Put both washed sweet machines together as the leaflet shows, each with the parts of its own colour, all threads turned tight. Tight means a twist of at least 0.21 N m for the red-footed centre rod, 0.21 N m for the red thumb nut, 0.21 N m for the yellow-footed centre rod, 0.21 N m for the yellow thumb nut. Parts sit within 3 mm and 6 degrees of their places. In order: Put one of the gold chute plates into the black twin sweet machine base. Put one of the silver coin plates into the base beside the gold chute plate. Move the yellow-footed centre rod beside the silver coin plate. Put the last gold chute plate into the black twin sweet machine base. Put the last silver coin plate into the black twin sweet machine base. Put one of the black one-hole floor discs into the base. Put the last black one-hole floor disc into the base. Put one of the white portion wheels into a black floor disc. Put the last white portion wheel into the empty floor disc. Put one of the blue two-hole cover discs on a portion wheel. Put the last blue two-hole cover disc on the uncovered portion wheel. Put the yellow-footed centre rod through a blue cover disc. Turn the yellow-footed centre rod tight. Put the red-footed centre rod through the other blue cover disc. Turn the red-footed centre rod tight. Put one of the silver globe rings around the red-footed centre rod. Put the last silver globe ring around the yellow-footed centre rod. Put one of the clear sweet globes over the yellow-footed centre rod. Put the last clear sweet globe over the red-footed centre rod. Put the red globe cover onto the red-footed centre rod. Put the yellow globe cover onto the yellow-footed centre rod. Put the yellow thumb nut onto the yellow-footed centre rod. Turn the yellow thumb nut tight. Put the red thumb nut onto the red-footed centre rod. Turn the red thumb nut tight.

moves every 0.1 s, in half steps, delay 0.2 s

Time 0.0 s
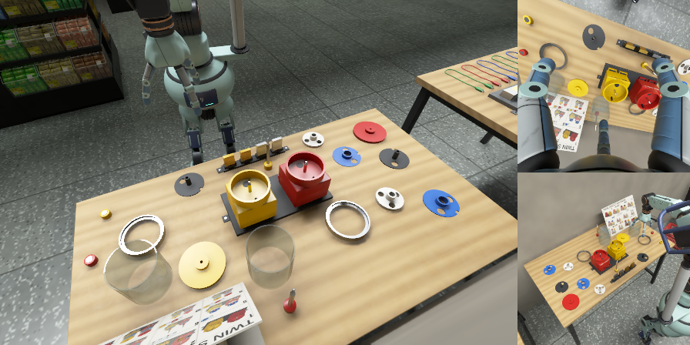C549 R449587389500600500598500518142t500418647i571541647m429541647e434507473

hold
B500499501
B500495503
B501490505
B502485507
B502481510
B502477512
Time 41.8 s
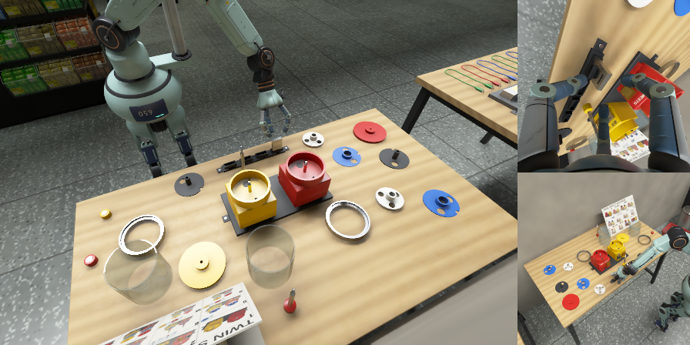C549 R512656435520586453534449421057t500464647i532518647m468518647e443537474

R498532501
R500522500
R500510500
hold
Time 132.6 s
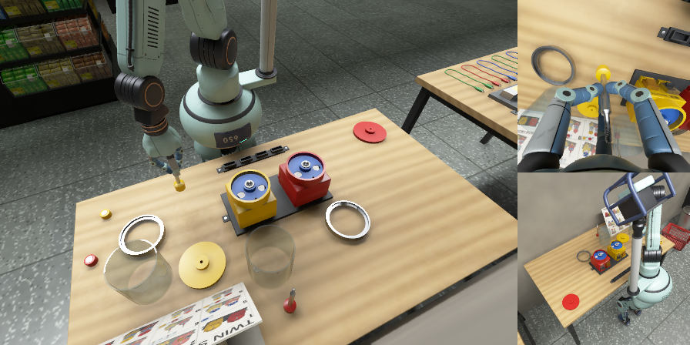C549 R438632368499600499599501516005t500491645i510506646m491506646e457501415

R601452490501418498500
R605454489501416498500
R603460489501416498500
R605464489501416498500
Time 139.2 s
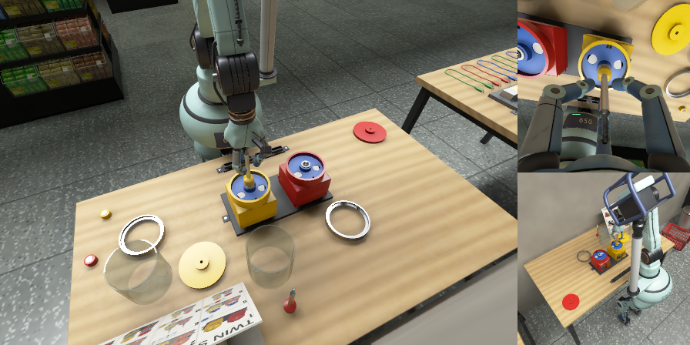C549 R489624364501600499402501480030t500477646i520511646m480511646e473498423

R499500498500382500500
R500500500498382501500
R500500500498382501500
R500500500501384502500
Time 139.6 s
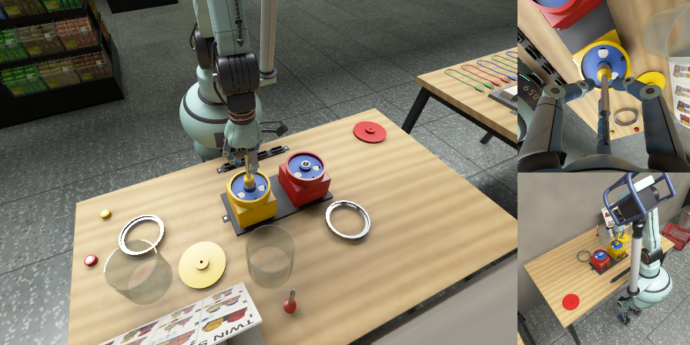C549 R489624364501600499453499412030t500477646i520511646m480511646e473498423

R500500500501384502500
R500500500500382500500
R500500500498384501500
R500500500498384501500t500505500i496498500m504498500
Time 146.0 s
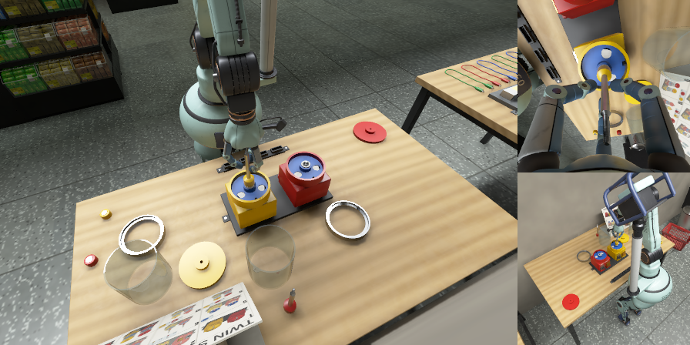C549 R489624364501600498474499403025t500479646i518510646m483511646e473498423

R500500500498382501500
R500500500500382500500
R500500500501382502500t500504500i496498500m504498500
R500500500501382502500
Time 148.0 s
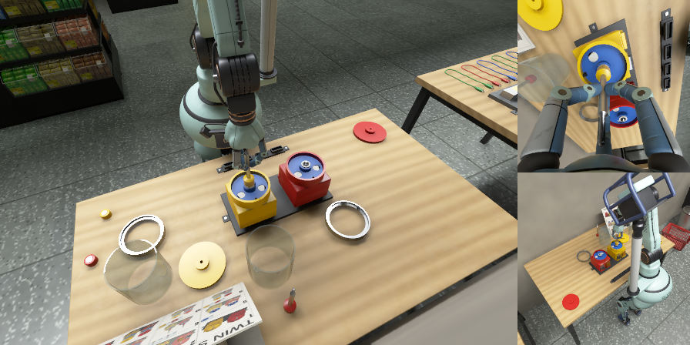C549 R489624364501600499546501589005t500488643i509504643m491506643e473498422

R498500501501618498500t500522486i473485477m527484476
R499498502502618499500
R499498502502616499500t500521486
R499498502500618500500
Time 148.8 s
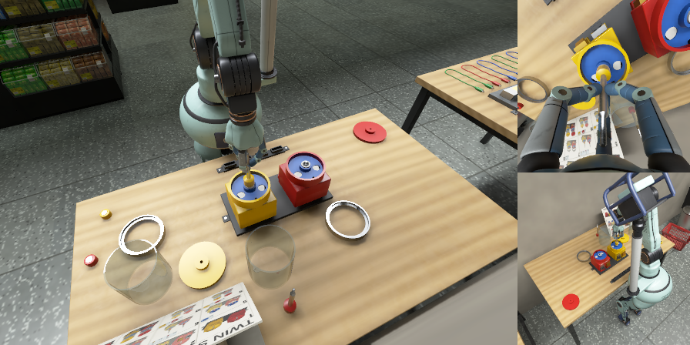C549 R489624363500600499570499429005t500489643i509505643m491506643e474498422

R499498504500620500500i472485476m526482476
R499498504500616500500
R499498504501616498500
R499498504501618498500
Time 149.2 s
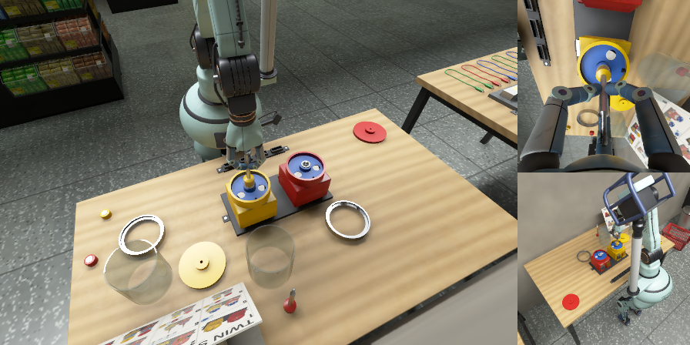C549 R489624363500600499488499401005t500489643i509505643m491506643e473498422

R499498504500618500500
R499498504500618500500
R501498504501618498500
R501498504501618498500
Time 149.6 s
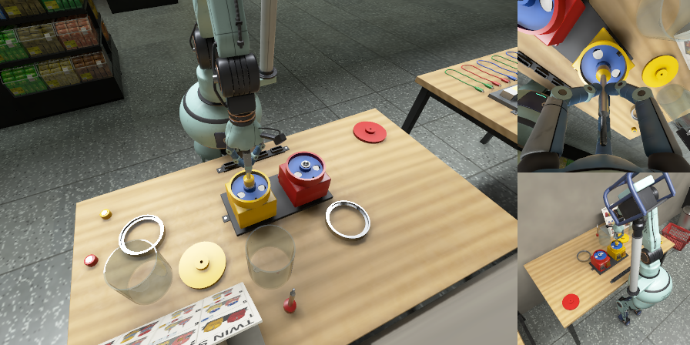C549 R489624363500600499416500446005t500489643i509505643m492506643e473498422

R501498504502616499500
R501498504500618500500
R501498502500616500500
R501498502500594500500i471486476
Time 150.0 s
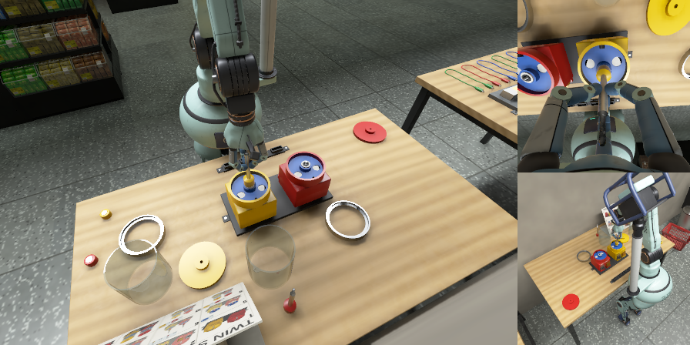C549 R489624363501600499402501521005t500489643i509505643m492506643e473499422

R501498502502570499500
R501498502500540500500
R501498502500514500500
Rt500519488i474488479m524484479
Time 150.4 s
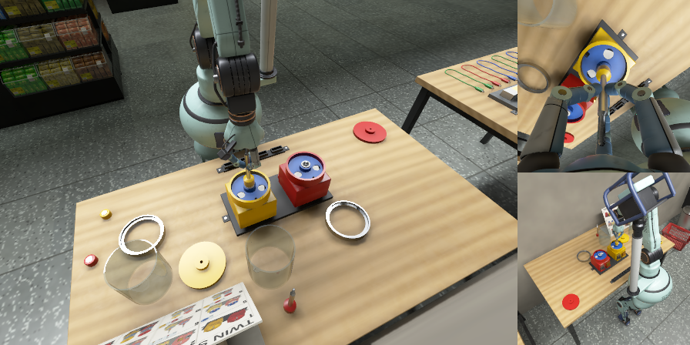C549 R489624364500600499449501586005t500489643i509505643m491506643e473499422

Rt500520487i473487477m524483478
Rt500516490i477489483m520486483
R501498502500496500500t500506497i491496495m508495495
R501498502500490500500t500499500i501500500m499501500
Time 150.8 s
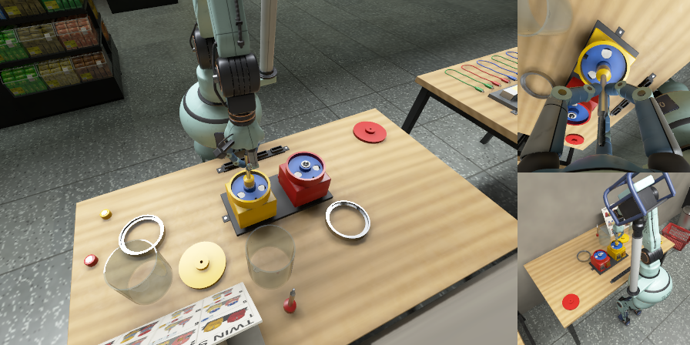C549 R489624364500600499454501589005t500488643i509505643m491505643e473498422

R501498502500470500500t500497500i502502500m498502500
R501500502500444500500t500496500i503502500m497502500
R500500500500414500500m497502500
R500500500498394501500i502501500
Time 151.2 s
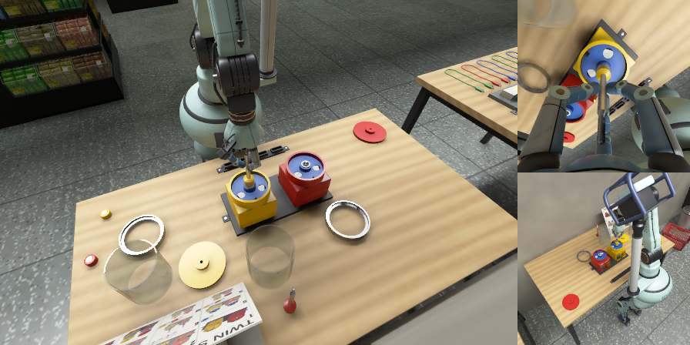C549 R489624364500600499440501580011t500485644i511506644m489507644e473498422

R500500500498386501500t500501500
R500500500500382500500t500498501i504502501m496502501
R500500500500384500500t500496502i505503502m495502502
R499500498498384501500t500495502i505503502m495502502
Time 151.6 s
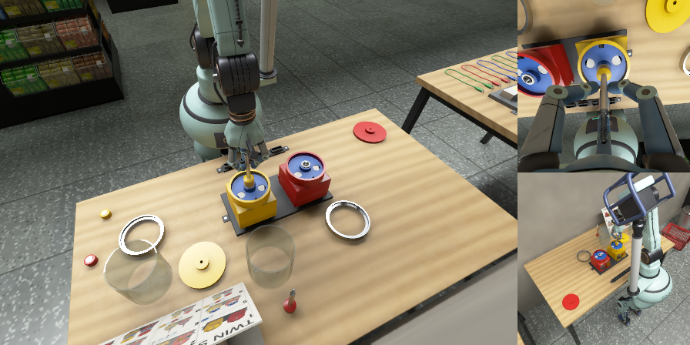C549 R489624364501600499401501513015t500484644i513507644m487508644e473498423

R500500500498384501500m496502502
R500500500501384502500t500498501i502502501
R500500500501384502500t500498501i502501501
R500500500498384501500
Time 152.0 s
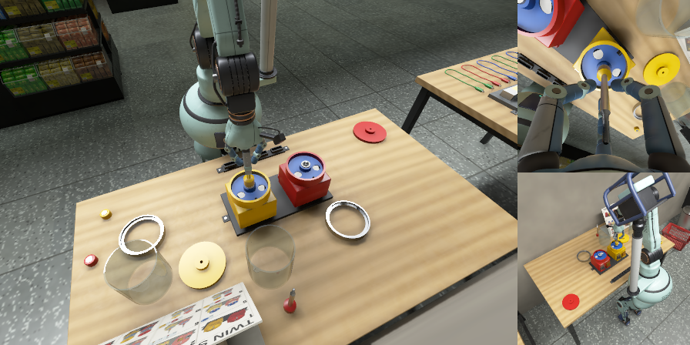C549 R489624364501600499427500432026t500479646i518510646m481511646e473498423

R500500500498382501500t500499500
R500500500500384500500
R500500500501382502500
R500500500499382502500
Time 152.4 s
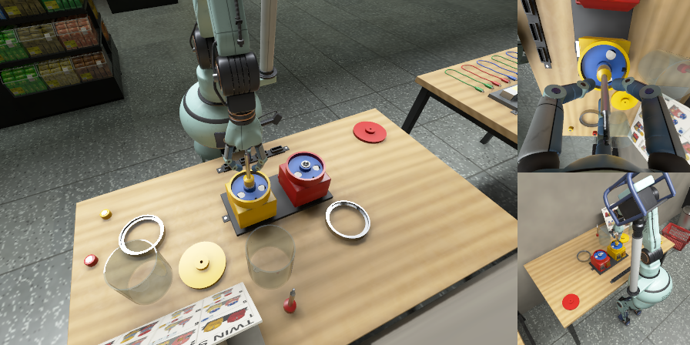C549 R489624364501600498495498400029t500477647i520511646m481511647e473498423

R500500500498382501500
R500500500500382500500t500505500i496498500m504498500
R500500500501382502500
R500500500499384502500i496498500m504498500
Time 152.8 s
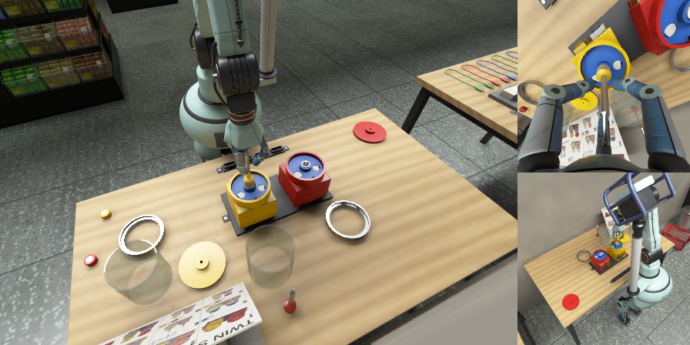C549 R489624364501600498582498443029t500477647i520511646m481511647e473498423

R502500499498382501500t500506497i491495496m509495496
R500500500500382500500t500501500i499500500m501499500
R500500500501384502500
R500500500499384502500t500501502i499499502
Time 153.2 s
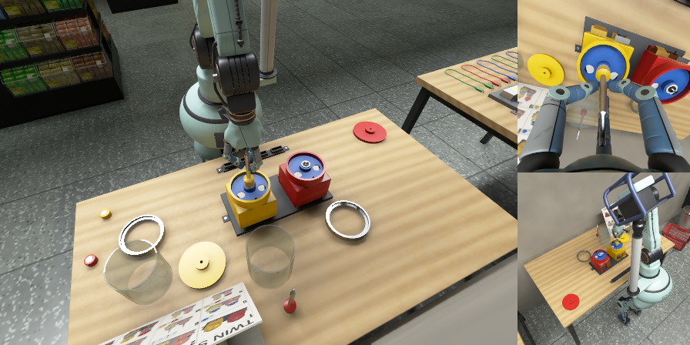C549 R489624364501600499599500516018t500483646i515508646m486508646e473498423

R500500500498384501500t500504501
R500500500500386500500t500505500i496498500
R500500500500404500500t500502499i498499499m502499499
R500500500498434501500t500508495i490494494m511494494
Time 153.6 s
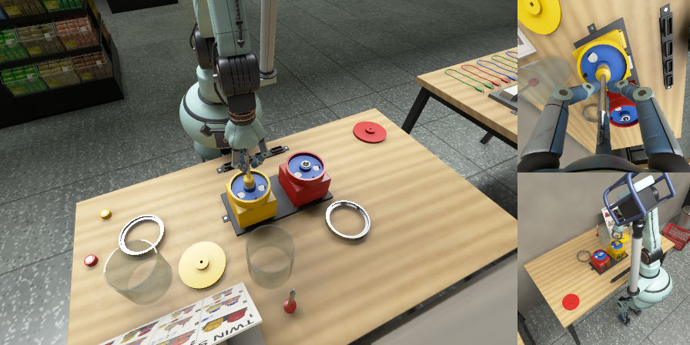C549 R489624364501600499540501592014t500485647i512507647m485508647e473498422

R500500500498490501500t500517490i479488485m522487486
R501500502500542500500t500526483i470482474m530483476
R501498502502582499500
R500498500502606499500t500520488i478488483m520487485
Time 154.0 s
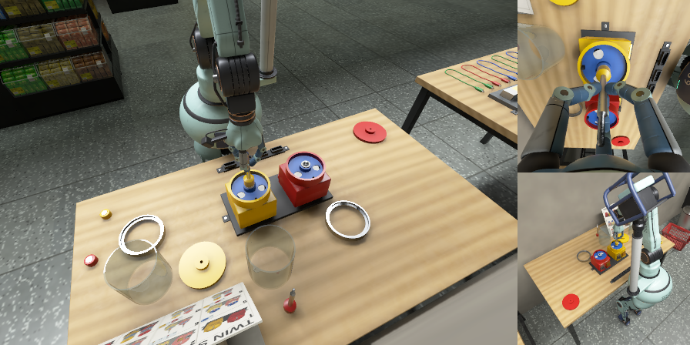C549 R489624364500600499513501599006t500488646i509505645m491506644e473498422

R500498500500616500500t500521487i476488482m520486484
R500498500499618498500t500523485i473487478m523483481
R498498501501620498500t500525483i470485474m525481477
R498498501502616499500t500526482i469484472m527480475
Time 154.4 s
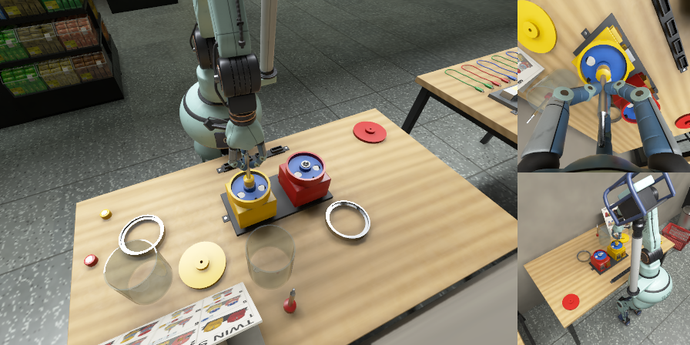C549 R489624364500600499580501561005t500488645i509504645m492507644e474499422

R498498501502616499500
R499498502500618500500m526479475
R499498502500618500500
R499498502501618498500
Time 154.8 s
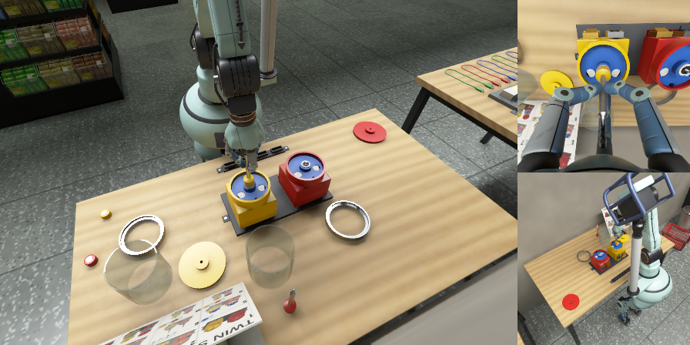C549 R489624364500600499597499476005t500489645i509504645m492507644e474499422

R499498502501618498500
R499498502502616499500i468485473m526478475
R499498502500616500500
R499498502500618500500
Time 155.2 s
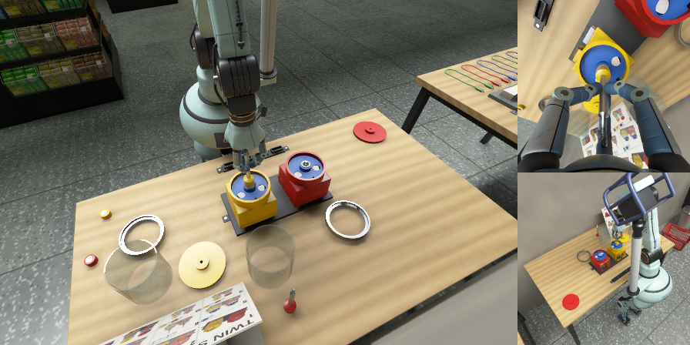C549 R489625363501600499543499410005t500489645i509504645m492507644e474499422

R499498504501618498500
R499498504501618498500
R499498504500618500500t501525483i468485472m525477475
R499498504500616500500
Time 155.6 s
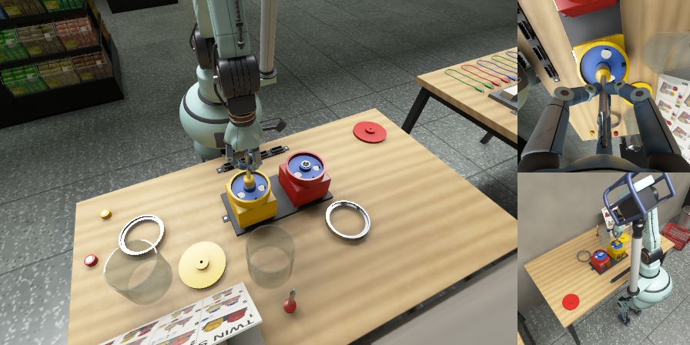C549 R489625363501600499457499410005t500489645i509504645m492507644e474499422

R499498504501618498500
R499498504501618498500
R501498504502618499500
R501498504502618499500
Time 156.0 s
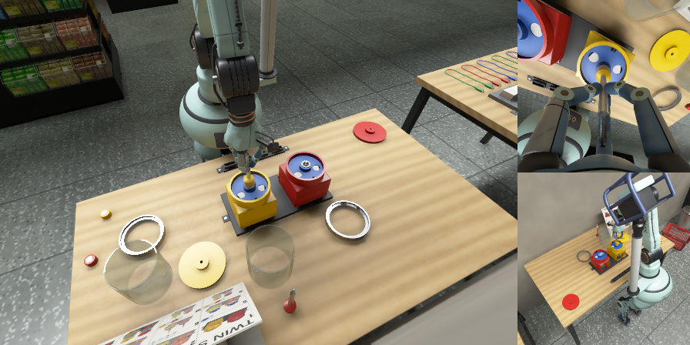C549 R489625363501600499403501477005t500489645i509504645m492507644e473499422

R501498504502618499500t501525483m525476475
R501498504500612500500
R501498504500594500500
R501498502500572500500
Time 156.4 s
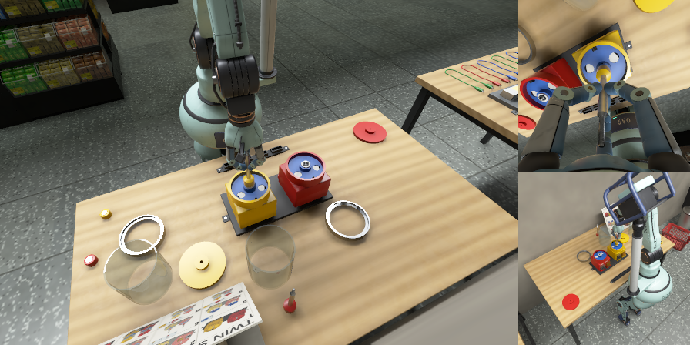C549 R489625363501600499421501561005t500489645i509504645m492507644e473499422

R502498501500540500500
R502498501500514500500t501524485i470488476m522477478
Rt501520488i474491481m517479483
Rt501522486i471489478m520478480
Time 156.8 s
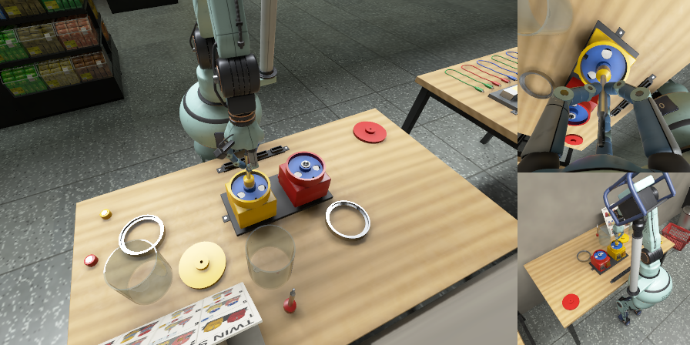C549 R489625364500600498454502589005t500488645i509504645m492506644e473499422

Rt501519489i477490483m519485484
R502498501500496500500t500507497i492496496m507494496
R502498501500488500500t500499500i501499500m500501500
R502498501500468500500t500497500i503500500m498502500
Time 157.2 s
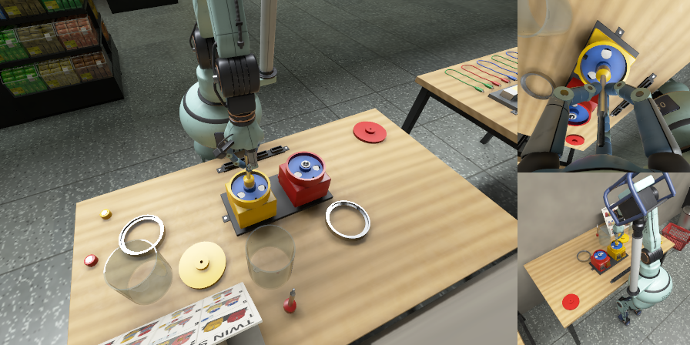C549 R489625364500600498455502589005t500488645i508505645m491505644e473499422

R501500502500446500500t500495500i504501500m496503500
R500500500500418500500t500491500i509505500m491505501
R500500500500396500500i510506501m492504502
R500500500501388502500i507505501
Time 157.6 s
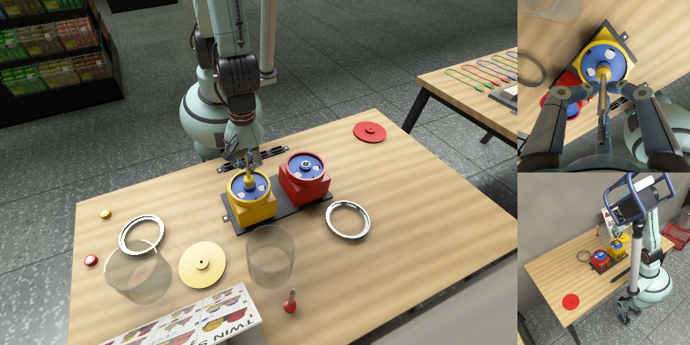C549 R489624364501600499430501572014t500483646i512506645m488508644e473498422

R500500500499390502500i503502501m497501501
R500500500498388501500
R500500500500388500500
R500500500500388500500
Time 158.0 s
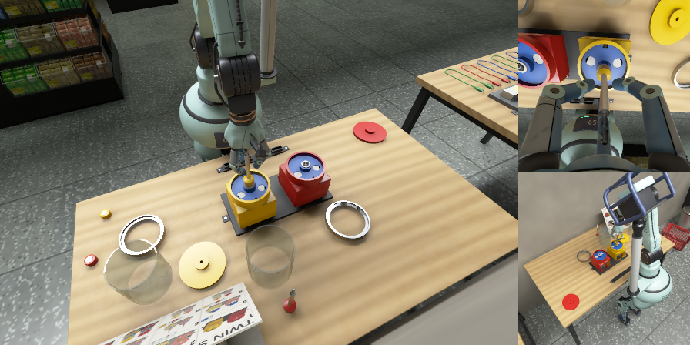C549 R489624364500600498400500496030t500477646i520511646m481511646e474498422

R500500500500388500500
R500500500500390500500
R500500500498388501500
R499500498499388502500
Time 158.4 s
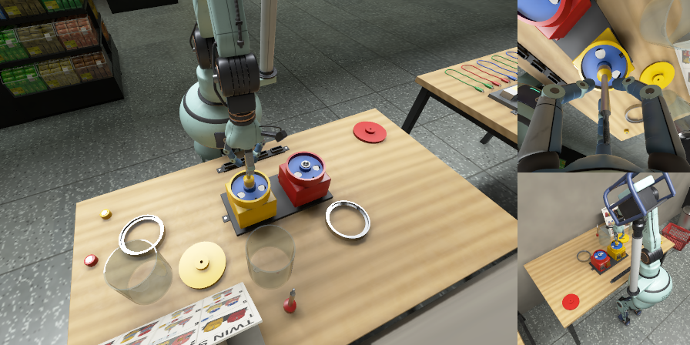C549 R489624364501600499437500422030t500477646i520511647m481511646e473498422

R500500500501388502500
R500500500500388500500
R500500500498388501500
R500500500498388501500
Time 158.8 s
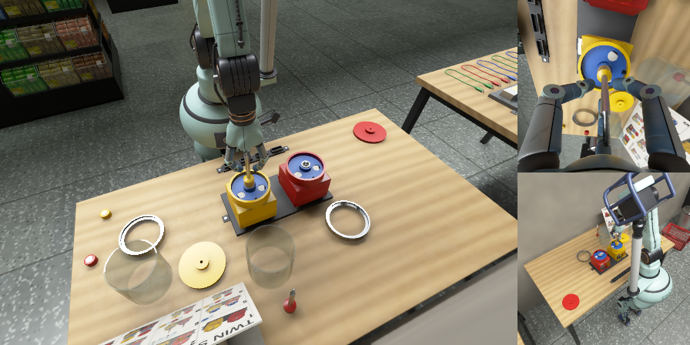C549 R489624364501600499517499401030t500477646i520511647m481511646e473499422

R500500500501388502500t500504501i495498500m503498501
R500500500501388502500
R500500500498388501500t500504500i495498500m504498500
R500500500498388501500t500504499i495497498m505497498
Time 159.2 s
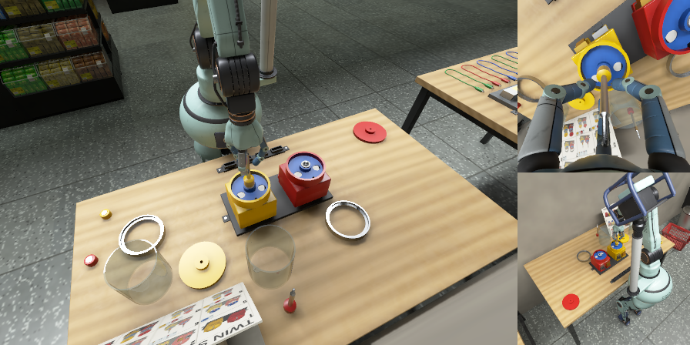C549 R489624364500600499585499447027t500479647i519511647m481510647e473498422

R500500500501388502500t500509496i489493494m512494494
R500500500501386502500t500503499i497498499m504498499
R500500500498386501500t500503501i499499502m498502502
R500498500498388501500t500496502i504502503m498502502
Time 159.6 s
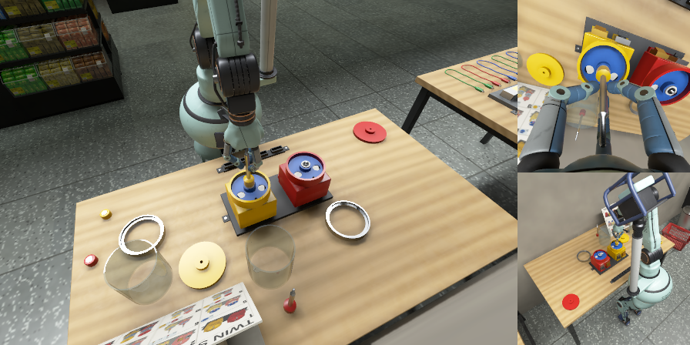C549 R489624364500600499596500529010t500486645i510506644m488507645e473499422

R500498500498392501500t500509496i489494494m513493493
R500500500500410500500t500521488i474485481m527484481
R500502500501436502500t500528482i468481471m533481471
R500500500500490500500i471482474m531483473
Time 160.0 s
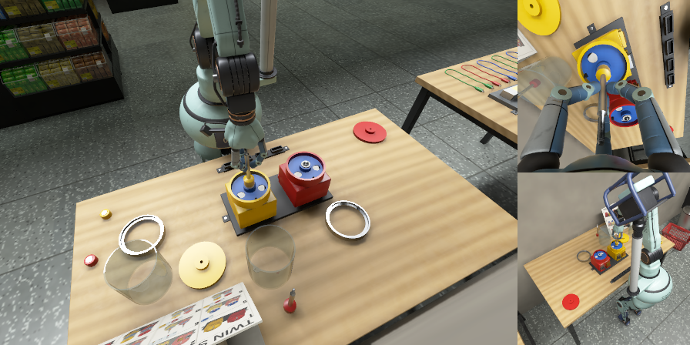C549 R489624364501600499552501585010t500486646i511506645m489507645e473498422

R500500500500542500500t500521487i477485481m526486480
R500500500500582500500t500517490i481487485m522488484
R500500500500604500500m522487484
R500500500499612498500t500519489i478486483m523486482
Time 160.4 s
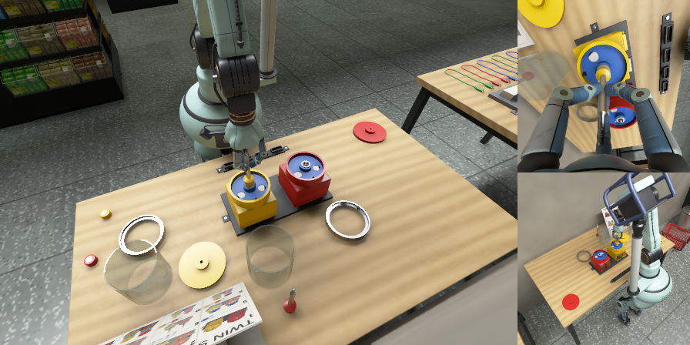C549 R489624364500600499549501587005t500488645i508505644m491506644e473499422

R500500500501614498500t500522487i475486480m526483479
R498500501502616499500t500524484i471485476m528481475
R498500501502614499500t500525483i470484474m529480473
R499500502502612499500
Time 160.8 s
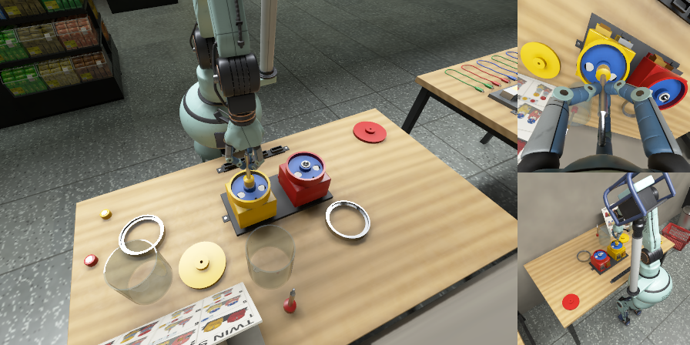C549 R489624364501600499598500521005t500489645i509504644m492507644e473498422

R499500502501614498500m528479473
R499500502499614498500
R499500502500614500500
R499500502502614499500
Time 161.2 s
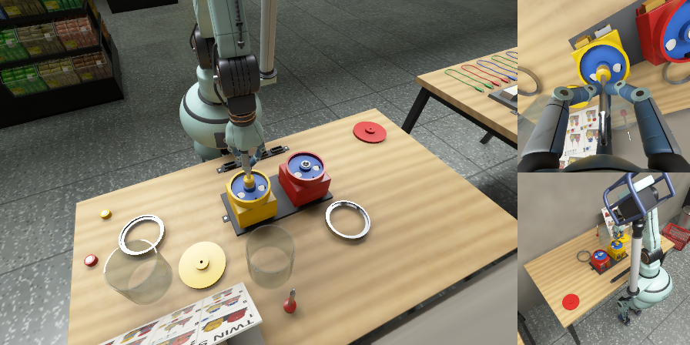C549 R489624364501600499586499449005t500489644i509504644m492508644e473499422

R499500502501614498500
R499500502501616498500
R499500502502614499500i469485473m527478473
R499500502502612499500
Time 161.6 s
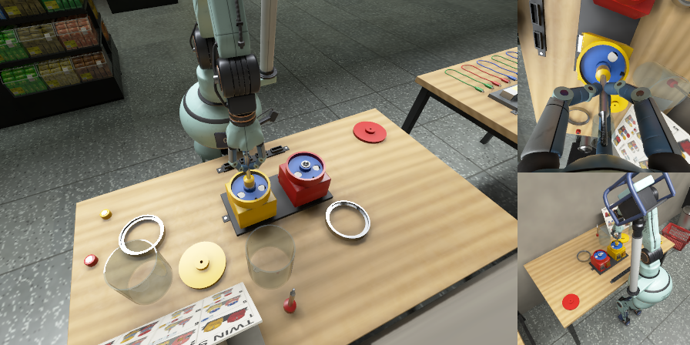C549 R489625363501600498505498400005t500489644i509504644m492508644e474499422

R499500504500614500500
R499500504500614500500
R499500504501614498500
R499500504501614498500m527477473
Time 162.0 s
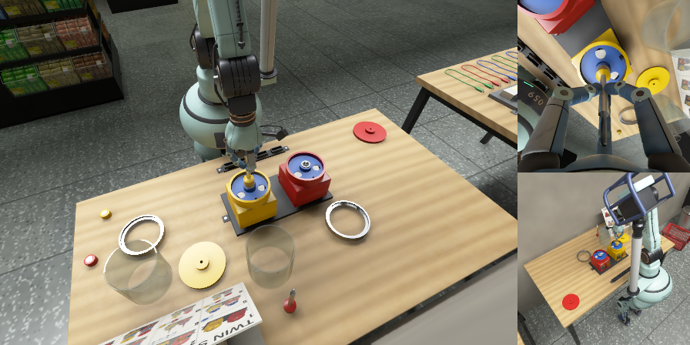C549 R489625363500600499436499423005t500489644i509504644m492507644e474499422

R499500504500612500500
R501500504500594500500
R501500504502574499500
R501500504502566499500
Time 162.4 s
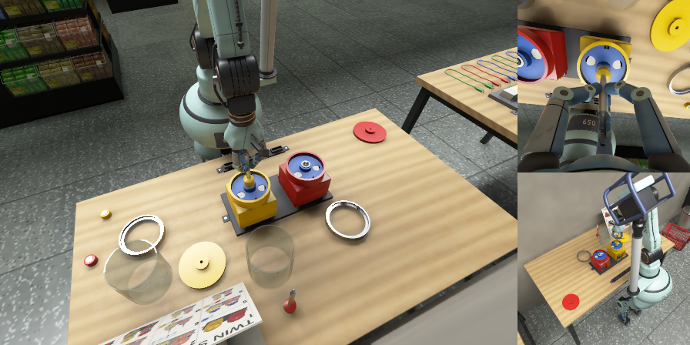C549 R489625363500600498400500507005t500489644i509504644m492507644e473499422

R501500504500562500500i469486473m526477473
R501500504500556500500
R501500504500548500500
R501500504500538500500
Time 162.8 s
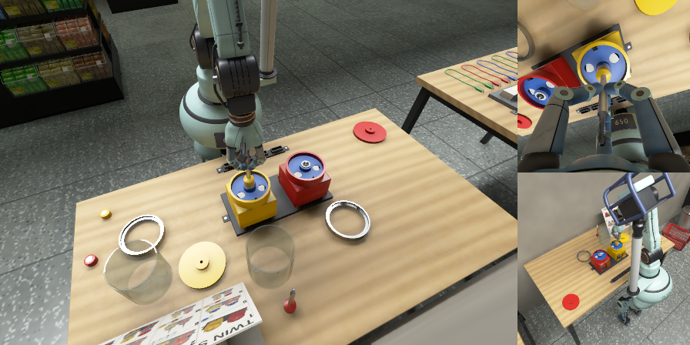C549 R489625363500600499415501553005t500489644i509504644m492507644e474499422

R501498502500530500500t501525483i468487474m526476474
R501498502500516500500
hold
hold
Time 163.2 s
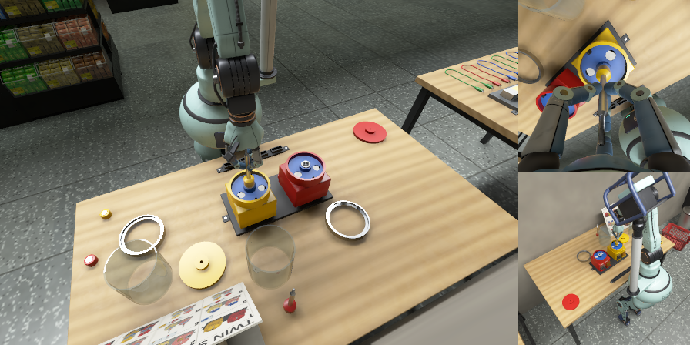C549 R489625363500600499432501573005t500489645i509504644m492507644e473499422

R501500502500518500500
R501500502502534499500t501525483m525475474
R501498502502536499500
R501500502500530500500
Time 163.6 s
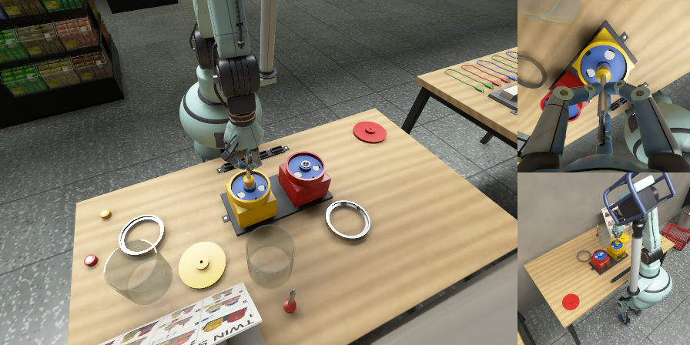C549 R489625364500600499439501580005t500489645i509504644m493507644e473499422

R501500502500516500500
hold
Rt501526482i467489473m523475474
hold
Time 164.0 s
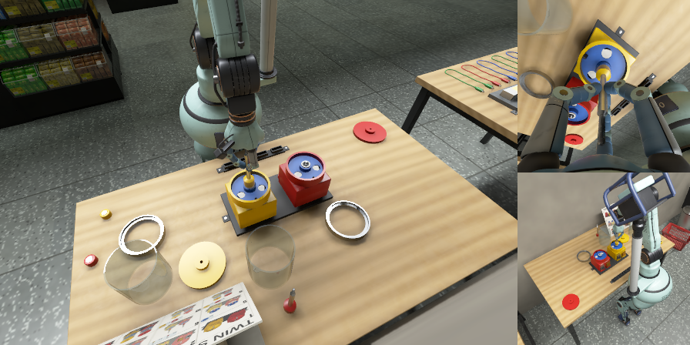C549 R489625364500600499454501589005t500488645i510503644m493506644e474499422

Rt501520488i473491481m521482481
R500498500500498500500t500507496i490497495m507492495
R500500500500492500500t500499500i501500500m499500500
R500500500500470500500t500497500i502501500m497501500
R500500500500444500500t500496500i503503500m496502500
R500500500498416501500t500491501i508507501m490504501
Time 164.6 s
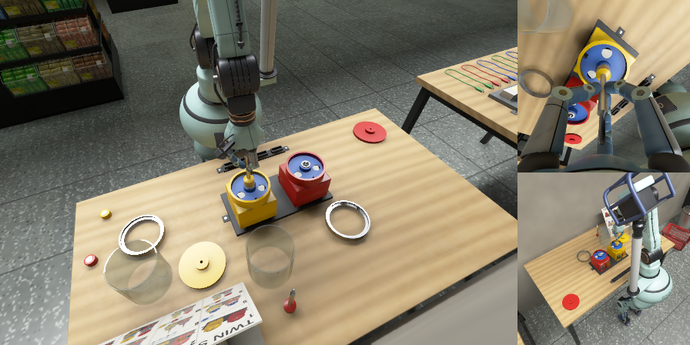C549 R489624364500600499451501587007t500487645i511503645m493507644e474499422

R500500500498396501500t500498501i503504501m496501501
R500500500500388500500t500501501m498499502
R500500500500386500500i498500501m500498501
R500500500498384501500
